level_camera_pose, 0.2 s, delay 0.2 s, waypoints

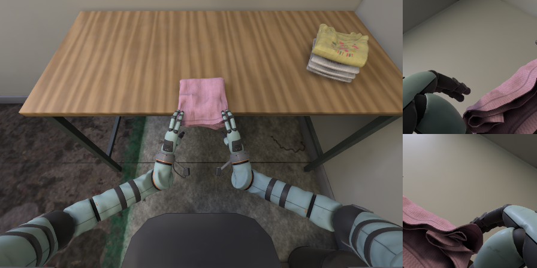R 78 543 350, -31 25 92, 1 -97 26, 81, tips 13 -10 103, 18 89 104, 3 89 106. L -70 543 349, 31 25 92, 0 96 -27, 81, tips 13 10 104, 18 -88 104, 3 -89 105. Base. Head 0 52. Camera 531, 0 87 49, 100 0 0
R520636337469525592501403526081t500500500i500500500m500500500 L482636337531525592500596473081t500500500i500500500m500500500 B500500500 E500500

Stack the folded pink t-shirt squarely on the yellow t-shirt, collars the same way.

R520636344469522592500403524081t500499500i500499500 L483636344531522592500597476081t500499500i500499500 B499500500 E499500
